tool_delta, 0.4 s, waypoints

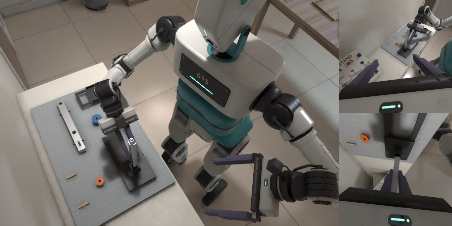R -79 933 413, 37 71 -61, 86 0 52, 19. L 163 716 233, -71 67 20, 23 -5 97, 128. Base. Camera 1095, 5 84 54, 100 -6 0

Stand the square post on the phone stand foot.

R511499510500500500490 L500500500 B500500500
